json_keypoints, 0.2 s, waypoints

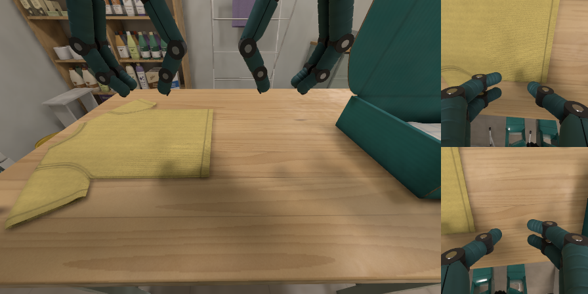R 409 -86 149, 6 -7 -100, 0 -100 7, 34, tips 0 -26 145, 12 25 146, -12 25 146. L 406 106 146, 5 6 -100, 0 -100 -6, 34, tips 0 26 145, 12 -25 147, -12 -25 147. Base. Head 0 40. Camera 193 0 209, 77 0 -64, 0 -100 0
{"right": {"points": [401.3, -77.9, 268.3, 408.7, -59.1, 147.0, 408.6, -112.9, 150.6], "thumb": [0.0, -25.9, 145.3], "index": [11.5, 25.0, 146.3], "middle": [-11.5, 25.3, 146.2]}, "left": {"points": [400.4, 99.2, 266.1, 406.3, 79.1, 144.9, 406.2, 133.3, 148.0], "thumb": [0.0, 26.2, 145.3], "index": [11.5, -25.2, 146.5], "middle": [-11.5, -25.2, 146.5]}, "base": [0.0, 0.0, 0.000], "head": [0.000, 0.698]}

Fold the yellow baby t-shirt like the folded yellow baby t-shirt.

{"right": {"points": [400.6, -78.1, 268.4, 408.0, -59.3, 147.1, 407.9, -113.4, 150.8], "thumb": [0.0, -26.1, 145.3], "index": [11.5, 25.1, 146.3], "middle": [-11.5, 25.4, 146.1]}, "left": {"points": [399.6, 98.7, 266.5, 405.6, 78.7, 145.3, 405.5, 132.8, 148.4], "thumb": [0.0, 26.5, 145.8], "index": [11.5, -25.1, 146.6], "middle": [-11.5, -25.9, 146.9]}, "base": [0.1, 30.9, 0.000]}
